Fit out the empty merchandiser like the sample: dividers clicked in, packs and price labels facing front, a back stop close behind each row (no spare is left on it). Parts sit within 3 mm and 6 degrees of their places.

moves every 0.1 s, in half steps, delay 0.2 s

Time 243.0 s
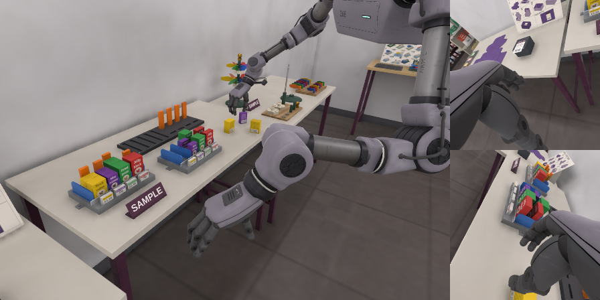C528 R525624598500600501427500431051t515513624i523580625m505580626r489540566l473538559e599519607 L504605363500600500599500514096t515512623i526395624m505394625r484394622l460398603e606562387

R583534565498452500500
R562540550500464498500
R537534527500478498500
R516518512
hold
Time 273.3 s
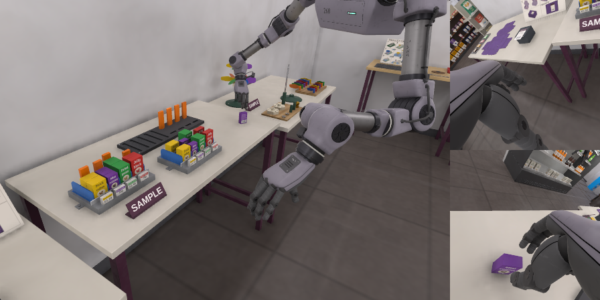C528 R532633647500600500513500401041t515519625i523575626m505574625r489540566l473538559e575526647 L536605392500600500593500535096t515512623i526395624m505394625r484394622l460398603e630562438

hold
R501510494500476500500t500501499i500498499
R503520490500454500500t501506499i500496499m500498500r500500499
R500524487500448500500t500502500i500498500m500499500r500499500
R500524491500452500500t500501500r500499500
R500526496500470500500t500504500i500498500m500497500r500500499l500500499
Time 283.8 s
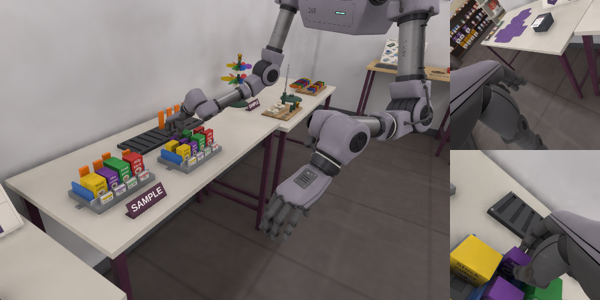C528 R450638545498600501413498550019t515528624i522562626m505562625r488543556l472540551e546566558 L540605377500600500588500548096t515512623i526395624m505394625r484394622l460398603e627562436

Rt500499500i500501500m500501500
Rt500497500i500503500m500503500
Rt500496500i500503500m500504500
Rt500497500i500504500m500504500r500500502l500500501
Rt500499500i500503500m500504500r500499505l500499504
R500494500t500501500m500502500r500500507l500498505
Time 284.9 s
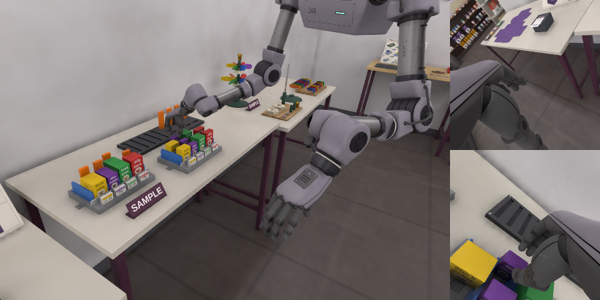C528 R450632545498600500413498550029t515524624i522569625m505569625r489540564l473538558e548566559 L540605377500600500588500548096t515512623i526395624m505394625r484394622l460398603e627562436

R494470626501502498500
R495480629
R494482634500502500500
R495486629
R497490630498502499500
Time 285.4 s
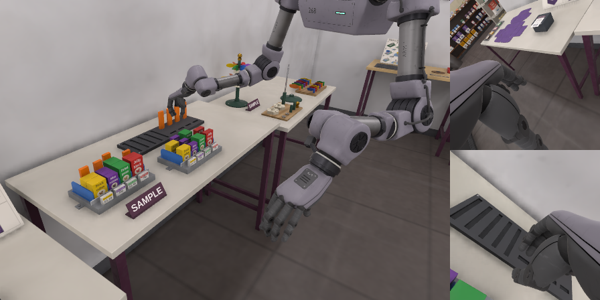C528 R449621574499600501414499551029t515524624i522569625m505569625r489540566l473537559e550564585 L540605377500600500588500548096t515512623i526395624m505394625r484394622l460398603e627562436

R495492632
R495494632500502500500
R495498632
R497502630500502500500
R497508630
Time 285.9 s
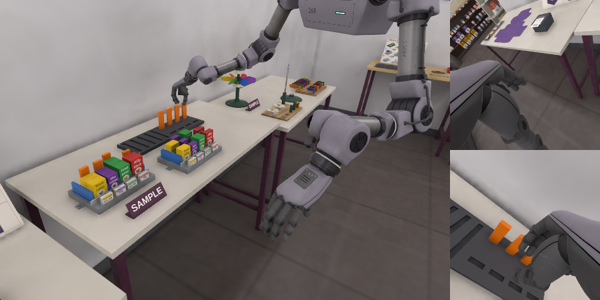C528 R448618605500600500414500551029t515524624i522569625m505569625r489540566l473537559e548550615 L540605377500600500588500548096t515512623i526395624m505394625r484394622l460398603e627562436

R496514628500502500500
R497524601
R498530564500502500500
R500524529
R501510510
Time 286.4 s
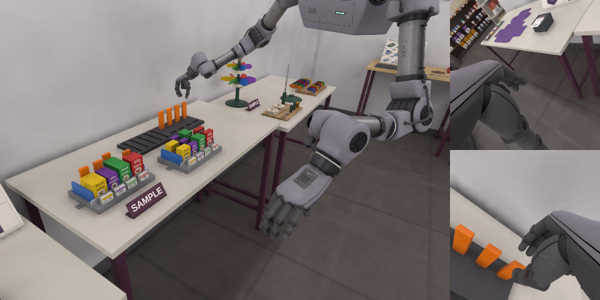C528 R447621642500600499415500553029t515525624i522569625m505569625r489540566l473537559e543538626 L540605378500600500588500548096t515512623i526395624m505394625r484394622l460398603e627562436

hold
hold
R499512497503502499500t500501500i500498500m500498500
R499522497i500499500m500499500
R501528496t500504499i500497499m500498499
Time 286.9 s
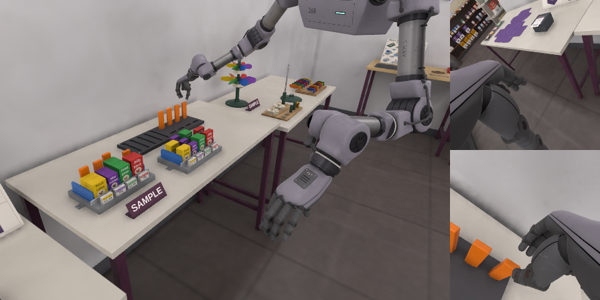C528 R447624646500600499415500553029t515525624i522569625m505569625r489540566l473537559e542540624 L540605378500600500588500548096t515512623i526395624m505394625r484394622l460398603e627562436

R500526500t500500501i500498500m500498500
R502526501i500500501m500500501
R500522500t500502500i500499500m500498500
R500512500t500502500i500499500m500499500
Rt500502500
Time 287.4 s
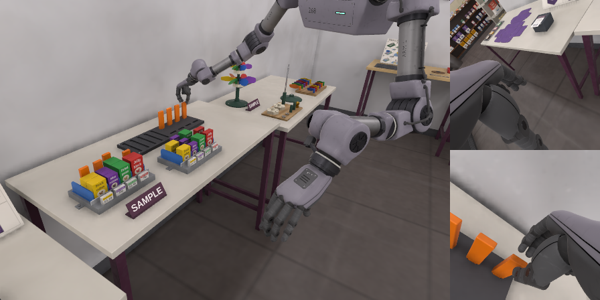C528 R447630645500600500416500554026t515526625i522566626m505566625r489540566l473537559e540545618 L540605377500600500588500548096t515512623i526395624m505394625r484394622l460398603e627562436

Rt500501500
hold
Rt500502500i500498500m500498500
Rt500505500i499494500m500495500
Rm500495500
Rt500505500i499494500m500495500
Rt500505500i499494500m500495500
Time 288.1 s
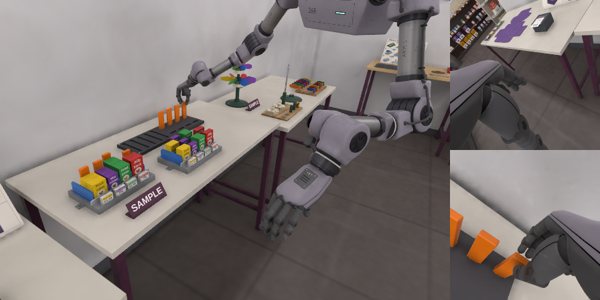C528 R447632645500600500416500554019t515530625i522563626m505564625r489540566l473537559e539546617 L540605377500600500588500548096t515512623i526395624m505394625r484394622l460398603e627562436

Rt500505500i499494500m500495500
Rt500500499i500499500m500494500
Rt501514495i499492497m500494497r500500499l500500499
Rt503527489i499487494m500490494r500500497l500500498
Rt505537483i499482492m500486491l500500497
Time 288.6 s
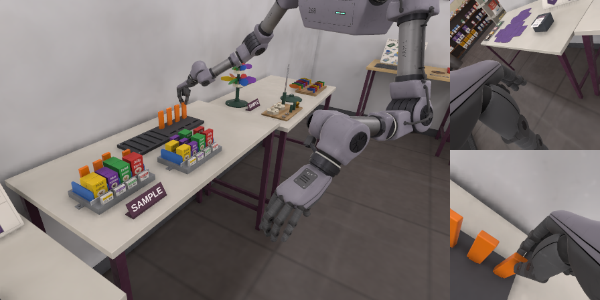C528 R447632645500600501416500554009t515533625i521557626m505557626r489540566l473537559e539546617 L540605377500600500588500548096t515512623i526395624m505394625r484394622l460398603e627562436

R500496500t505535483r500500497
R500472500i498481491m500485491r500500497l500500498
R501448496l500500498
R506436466499500497500r500500497l500500498
R515436428499500494500
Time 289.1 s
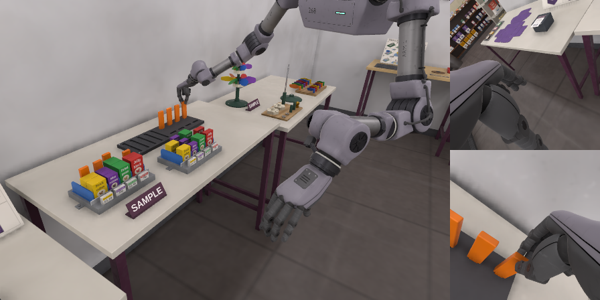C528 R447631645500600500416500554006t515536624i521556626m505556625r489540562l473537556e540545619 L540605377500600500588500548096t515512623i526395624m505394625r484394622l460398603e627562436

R519448400498500492500r500501497l500501498
R522458389498500489500
R523466383498500489500
R523472380498500489500r500501498l500501498
R524478379498500489500
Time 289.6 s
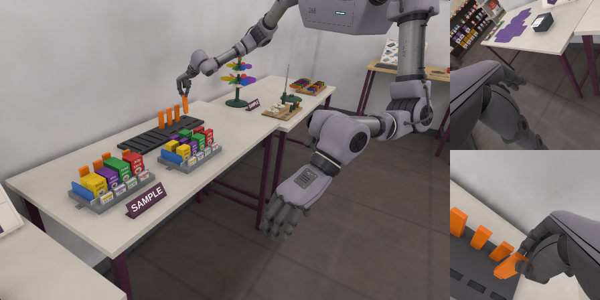C528 R451615627505600500416504554006t515536624i521557626m505557625r488541558l473538553e546537628 L540605378500600500588500548096t515512623i526395624m505394625r484394622l460398603e627562436

R523480376498500489500
R522486378498500489500
R521492379498500489500r500501500l500501499
R522502378499500487500
R523514380499500487500
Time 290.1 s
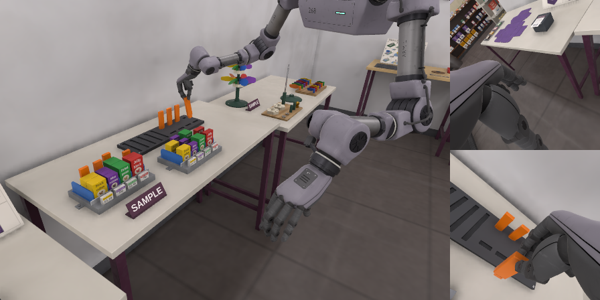C528 R458609595514599499417512554006t515536624i521557626m505557625r488542556l473539551e549552613 L541605378500600500588500548096t515512623i526395624m505394625r484394622l460398603e627562436

R518538401498500492500
R514556430499500494500
R509556462
R502544487
R500538500
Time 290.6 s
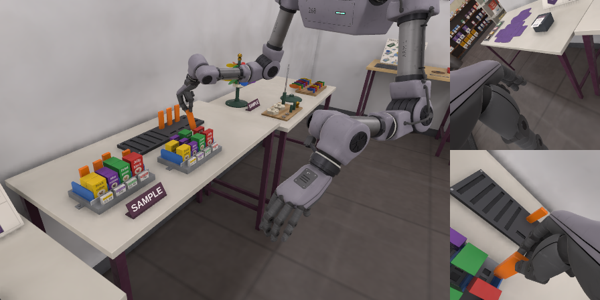C528 R463614569522598498418520554006t515536624i521557626m505557625r488543556l472540550e551565582 L540605377500600500588500548096t515512623i526395624m505394625r484394622l460398603e627562436

R501532503
R500522500
R500508500500500500500
hold
hold
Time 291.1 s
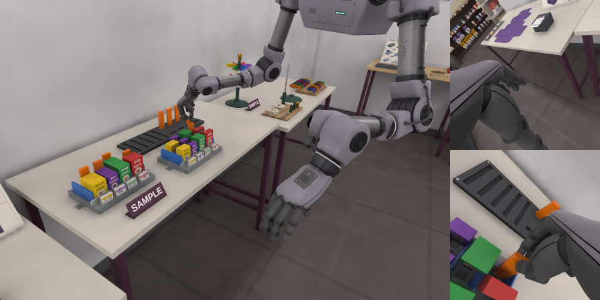C528 R464625566523597498418520554006t515536624i521557626m505557625r488543556l472540550e551566578 L541605377500600500588500548096t515512623i526395624m505394625r484394622l460398603e627562436

R508504496498496503500
R518508491495494504500
R526508486496496499500
R526504483496498495500
R526502483496498492500
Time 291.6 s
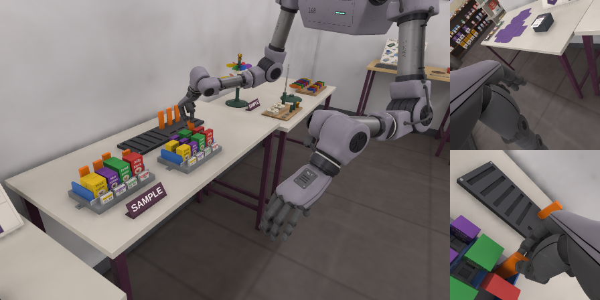C528 R465626565522598497417520552006t515536624i521557626m505557625r488543556l472540550e554567578 L540605377500600500588500548096t515512623i526395624m505394625r484394622l460398603e627562436

R524502485494500491500
R516504491
R503506495
R499508497500500500500
R498504496501500503500
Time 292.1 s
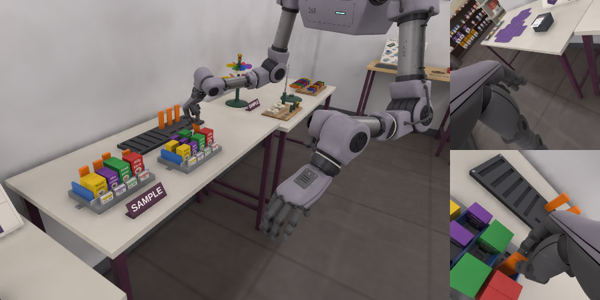C528 R471627561526596493418526550006t515536624i521557626m505556625r488543556l472540550e557567577 L540605378500600500588500548096t515512623i526395624m505394625r484394622l460398603e627562436

R504500508493500510500
R512500518488500518500
R510500517492500519500
R507500504500500514500
R510500492508500517500
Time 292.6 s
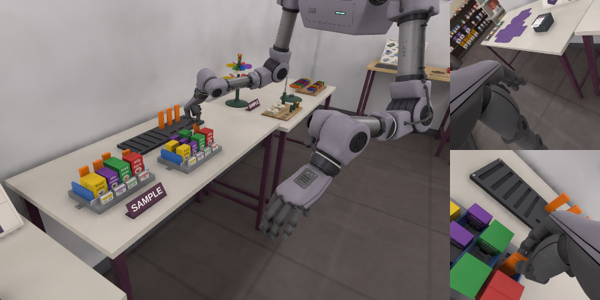C528 R472628562520598490416522550006t515536624i521556626m505556625r488543556l472540550e561567581 L540605377500600500588500548096t515512623i526395624m505394625r484394622l460398603e627562436

R519502489514500522500
R525504488514502522500
R519506486510500517500
R513510492507500512500
R506512494503500507500
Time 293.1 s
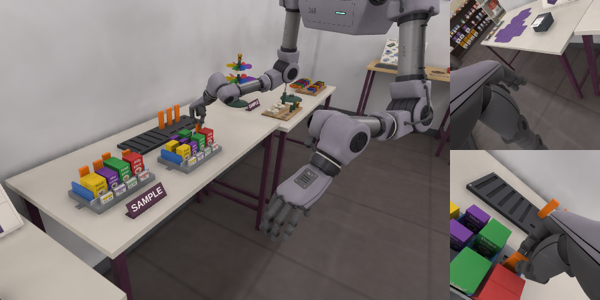C528 R475628561503600497414504551006t515536624i521557626m505556625r488543556l472540550e572567578 L541605377500600500588500548096t515512623i526395624m505394625r484394622l460398603e627562436

R504508498
hold
R502504501500500500500
hold
Rt504526489i499484493m500488494
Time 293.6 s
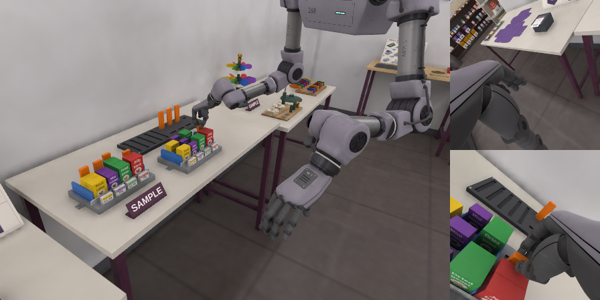C528 R477630560497600500414497550006t515536624i521557626m505557625r488543556l472540550e576567575 L540605378500600500588500548096t515512623i526395624m505394625r484394622l460398603e627562436

Rt501509497i500495498m500496498
Rt500499500i500501500m500501500
R501504498
Rt500499500
Rt500499500i500500499m500500499
Rt500496500i500502499m500502499
Rt501492500i501507499m500506499r500499503l500499503
Rt501490501i501508500m500508500r500499505l501498505
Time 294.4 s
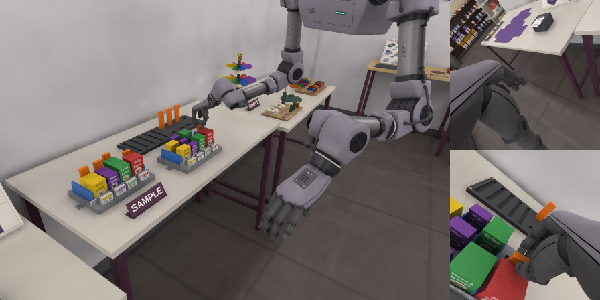C528 R477630560497600500414497550009t514535624i522559626m505559625r488543556l472540550e576567575 L540605378500600500588500548096t515512623i526395624m505394625r484394622l460398603e627562436

Rt501490501i500505500m500505500r500499505l501498505
R502500501i500501501m500501501r500499505l500499505
R502486501t501493501i500499500r500499505l500500504
R498468506r500499504l500500503
R481452535t500501501r500499503l500500502
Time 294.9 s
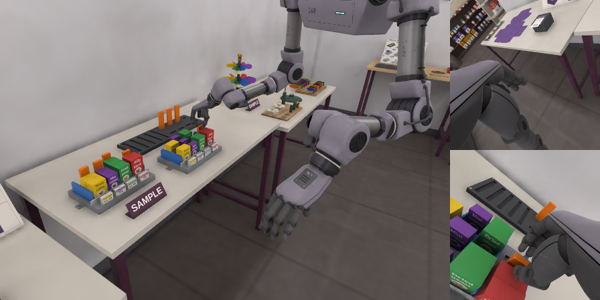C528 R477630560497600500414497550023t515529623i522567625m505567625r488542561l473538555e576567575 L540605378500600500588500548096t515512623i526395624m505394625r484394622l460398603e627562436

R463448569t499504500
R451458595501502498500t499505500
R445470603
R442478608501502498500
R445486607
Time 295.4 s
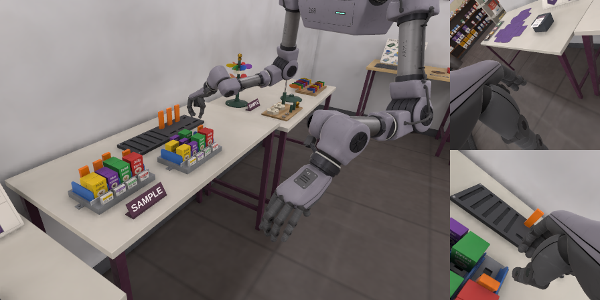C528 R471619572497600500414498551024t515527625i522566625m505566625r489540566l473538559e570565589 L540605378500600500588500548096t515512623i526395624m505394625r484394622l460398603e627562436

R444492605
R441496610501502498500
R442500608
R442506608500502500500
R445516607500502500500
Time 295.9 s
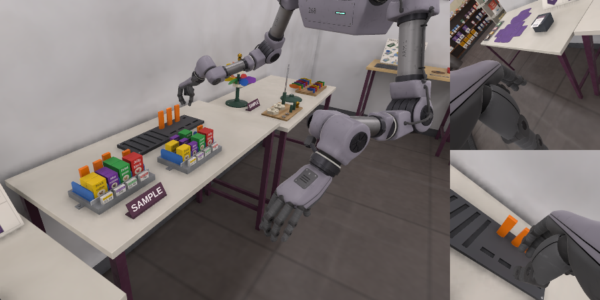C528 R456616601499600500415499552023t515528624i522566625m505566625r489540566l473538559e554552615 L540605378500600500588500548096t515512623i526395624m505394625r484394622l460398603e627562436

R445528603
R456548584
R467564563500502500500
R485564529
R496548507503500499500
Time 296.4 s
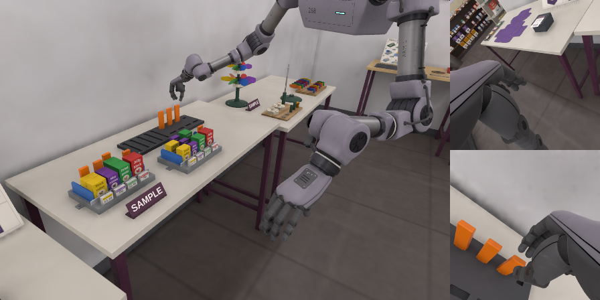C528 R441622628500600500415500553023t515528624i522566625m505566625r489540566l473538559e540546617 L540605378500600500588500548096t515512623i526395624m505394625r484394622l460398603e627562436

R502530497
hold
hold
hold
hold
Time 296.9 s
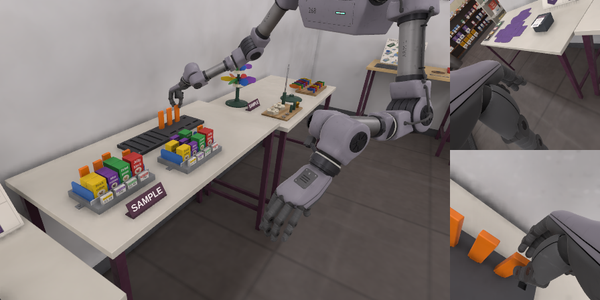C528 R439632632500600500416500554023t515528624i522566625m505566625r489540566l473538559e534550608 L540605377500600500588500548096t515512623i526395624m505394625r484394622l460398603e627562436

hold
Rt500503500i500497500m500496500
Rt500505500i500495500m500495500
Rm500495500
Rt500505500i500495500m500495500
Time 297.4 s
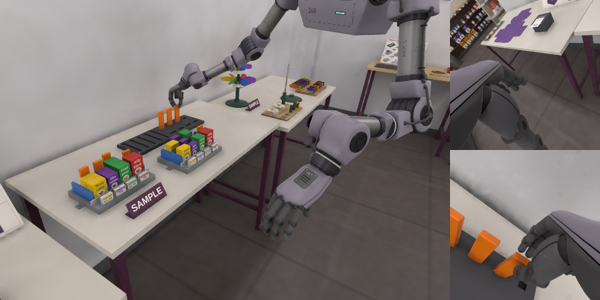C528 R439632632500600500416500554021t515529624i522565625m505565625r489540566l473538559e534550608 L540605377500600500588500548096t515512623i526395624m505394625r484394622l460398603e627562436

Rt500505500i500495500m500495500
Rt500505500i500495500m500495500
Rt500501499i500499499m500499499
Rt502514495i500494498m500494497r500500499l500500499
Rt503527488i499488495m500488493r500500497l500500497
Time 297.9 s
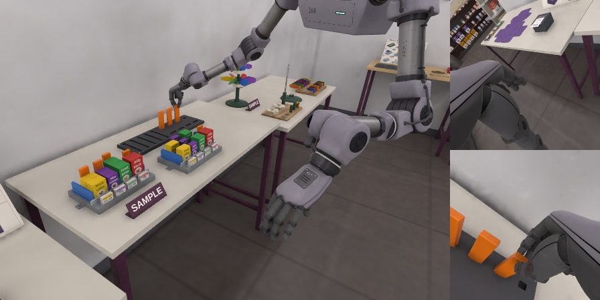C528 R439632632500600500416500553009t515534625i521559626m505558626r489540566l473538559e534550608 L540605377500600500588500548096t515512623i526395624m505394625r484394622l460398603e627562436

Rt505535483i499483493m500484491
R499484502t504533484r500500497
R500458500r500500497l500500498
R501444477i499483492l500500498
R506446434499498494500m500484491r500500497l500500498
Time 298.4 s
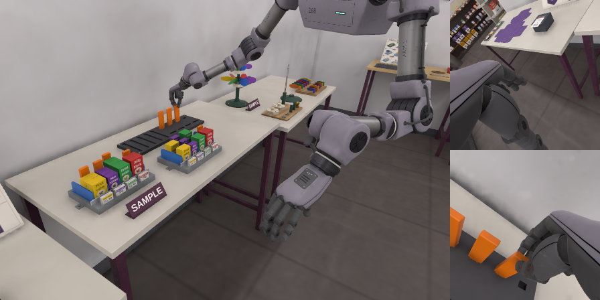C528 R439631632500600500416500554006t515537624i521558625m505557625r489540563l473538557e534550609 L540605377500600500588500548096t515512623i526395624m505394625r484394622l460398603e627562436

R510460396497498491500r500501497l500500498
R512476378498500489500
R512488371498500489500t505532484i499483493r500501497l500501498
R510494367498498489500
R511498370498498489500
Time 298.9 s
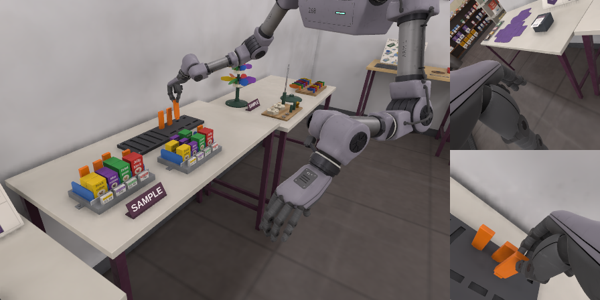C528 R441620617504600500415503553006t514537624i521558625m505557625r488541559l473538554e539550611 L540605378500600500588500548096t515512623i526395624m505394625r484394622l460398603e627562436

R512502371498498489500r500501499l500501499
R513510366498498489500
R511516370498498489500
R510522389498498492500
R508530416499498494500
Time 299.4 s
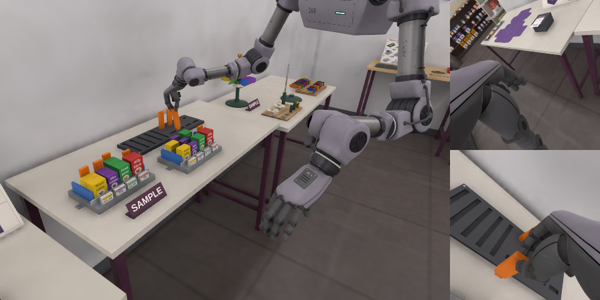C528 R445619578515599498416513552006t514537624i521558625m505557625r488542556l472539552e539561586 L540605377500600500588500548096t515512623i526395624m505394625r484394622l460398603e627562436

R506528451499500494500r500501500l500501499
R502514479
R498502496500500500500
hold
hold
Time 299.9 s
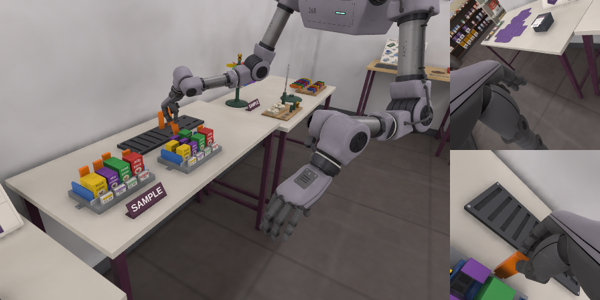C528 R447625559520598497416519551006t514537624i521558625m505557625r488543556l472540551e537563569 L540605377500600500588500548096t515512623i526395624m505394625r484394622l460398603e627562436

hold
hold
R501500503
hold
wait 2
R504506498499502497500
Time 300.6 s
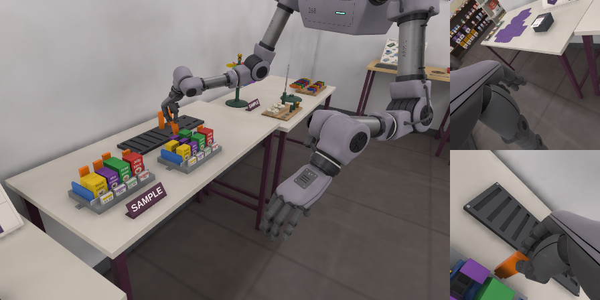C528 R447625559520598497416518551006t514537624i521558625m505557625r488543556l472540551e537563569 L540605377500600500588500548096t515512623i526395624m505394625r484394622l460398603e627562436

R510510492
R518508488499500497500
R522504486498500496500
R524502485
R522500486498500496500
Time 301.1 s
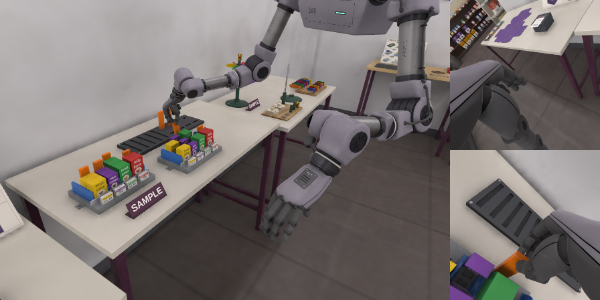C528 R449626558521598497417520552006t514537624i521558625m505557625r488543556l472540551e538564568 L540605377500600500588500548096t515512623i526395624m505394625r484394622l460398603e627562436

R523500487
R521502487
R513506492498500499500
R503508495
R497504498
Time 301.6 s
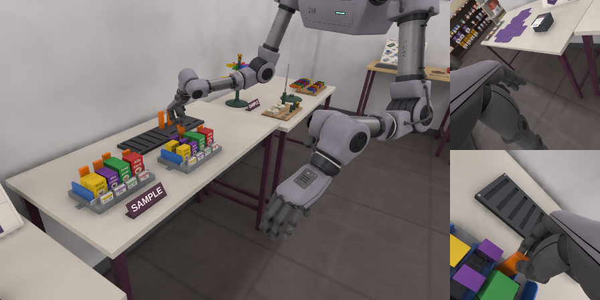C528 R455627554524597496417523551006t514537624i521558625m505557625r488543556l472540551e542565567 L541605377500600500588500548096t515512623i526395624m505394625r484394622l460398603e627562436

R498502496499500502500
R504502508492500509500
R512502518486500514500
R509500518489500512500
R504498505499500512500
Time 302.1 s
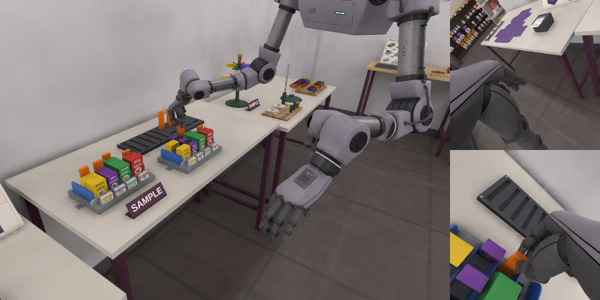C528 R455628554520598492416522550006t514537624i521558625m505557625r488543556l472540551e544566568 L540605377500600500588500548096t515512623i526395624m505394625r484394622l460398603e627562436

R509498494509502516500
R521502487513502521500
R526506486513500521500
R521506487510500517500
R513508492507500512500
